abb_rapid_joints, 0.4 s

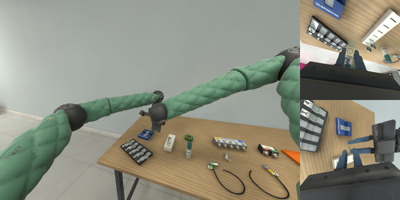R joints -41 136 46 134 -118 70 25, 688 -217 174, 69 -17 -70, 63 -32 71, 18. L joints 99 -2 -91 69 -63 109 48, 730 -233 141, -39 19 -90, -44 -90 0, 25. Torso joints 447. Camera 152 -30 495, 93 -26 -26, -27 -96 0
T_ROB_R: MoveAbsJ [-41.0,135.7,46.4,134.1,-118.1,69.7,24.9], vmax, fine, tool0;
T_ROB_R: g_MoveTo 17.8;
T_ROB_L: MoveAbsJ [98.8,-1.6,-91.5,69.3,-62.5,109.1,48.1], vmax, fine, tool0;
T_ROB_L: g_MoveTo 25.1;
Set_torso [447.4];

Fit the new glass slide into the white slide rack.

T_ROB_R: MoveAbsJ [-42.6,136.1,45.3,133.0,-120.6,68.7,24.9], vmax, fine, tool0;
T_ROB_L: g_MoveTo 19.1;
